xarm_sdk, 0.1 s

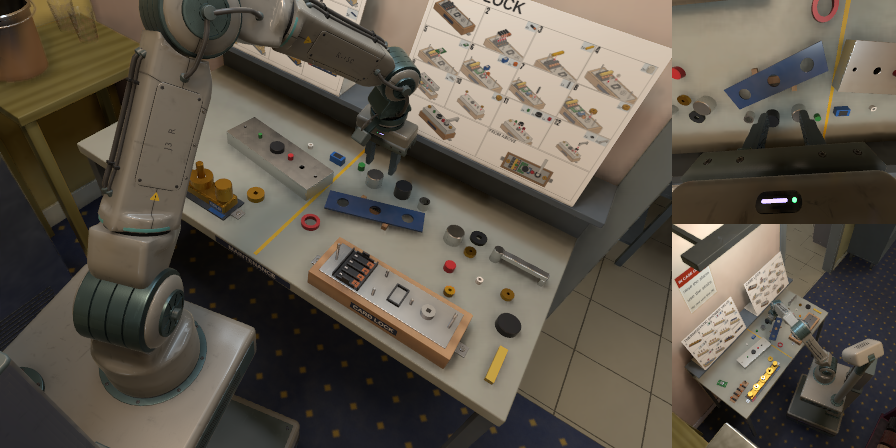R 561 -225 135, 16 -4 -99, 23 97 0, 44. Base. Camera -171 -319 745, 65 15 -75, 34 -94 11
arm.set_servo_cartesian([561.0, -224.8, 134.8, -180.0, 9.2, 166.7])
arm.set_gripper_position(337)
base.move(0.0, 0.0, 0.0)

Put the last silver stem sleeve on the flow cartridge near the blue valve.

arm.set_servo_cartesian([576.8, -285.2, 128.6, -180.0, 10.6, 166.6])
